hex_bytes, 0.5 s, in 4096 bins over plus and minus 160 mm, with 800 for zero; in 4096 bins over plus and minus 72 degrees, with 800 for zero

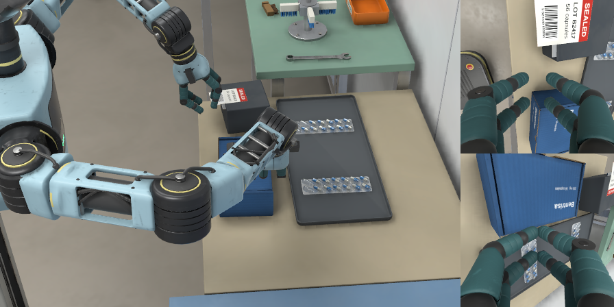R 52 1030 1236, -1 82 57, -2 -57 82, 0, tips 18 -5 130, 19 8 131, -19 7 130, -19 -7 130. L -93 1038 1478, 29 96 3, 95 -30 7, 20, tips 19 18 131, 19 -18 131, -19 -17 131, -19 17 131. Base. Camera 1961, -2 63 78, 100 3 0

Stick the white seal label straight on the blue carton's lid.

80980A802800800800FFF800800800800800800800800800800800800B317998D95A8832792CCF800800800800800800800800800800800800800800800
